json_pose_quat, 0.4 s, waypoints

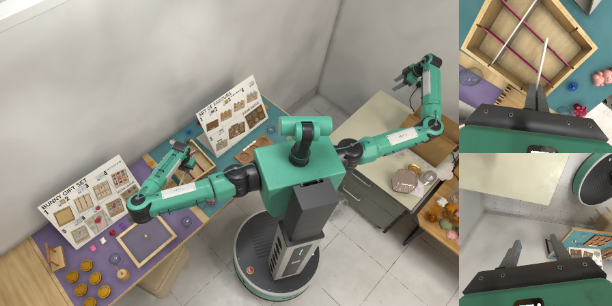R 475 -751 281, 28 36 -89, -79 61 0, 62. L 350 450 95, 2 -1 -100, -57 -82 0, 2. Base. Camera -562 411 1630, 53 -11 -84, -24 -97 -2
{"right": {"position": [0.475, -0.751, 0.281], "rotation": [0.211, -0.427, 0.873, 0.106], "gripper": 0.062}, "left": {"position": [0.350, 0.450, 0.095], "rotation": [0.003, 0.955, -0.296, 0.013], "gripper": 0.002}, "base": [0.000, 0.000, 0.000]}

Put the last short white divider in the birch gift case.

{"left": {"position": [0.380, 0.413, 0.088], "rotation": [0.011, 0.865, -0.502, 0.023], "gripper": 0.000}}
